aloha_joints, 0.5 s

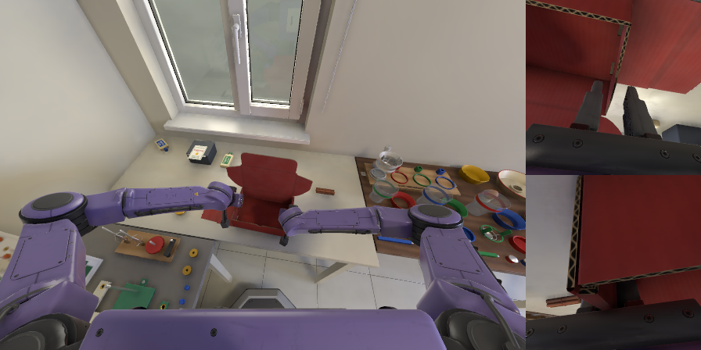R joints 65 39 76 114 -128 -93 132, 463 -120 29, 53 -11 -84, 21 98 0, 13. L joints 77 45 75 114 -117 -69 91, 502 110 80, 45 -14 -88, 22 97 -4, 30. Torso joints 816. Base. Head 0 52. Camera 126 0 726, 62 0 -78, 0 -100 0
[1.352, 0.787, 1.309, 1.984, -2.035, -1.200, 1.586, 0.32, 1.132, 0.675, 1.320, 1.987, -2.226, -1.620, 2.299, 0.14, 0.816, 0.000, 0.000, 0.000, -0.001, 0.900]

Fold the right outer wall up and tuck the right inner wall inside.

[1.397, 1.006, 1.415, 1.780, -1.260, -1.144, 0.845, 0.00, 1.132, 0.677, 1.320, 1.990, -2.227, -1.621, 2.299, 0.04, 0.816, 0.000, 0.000, 0.000, 0.000, 0.900]
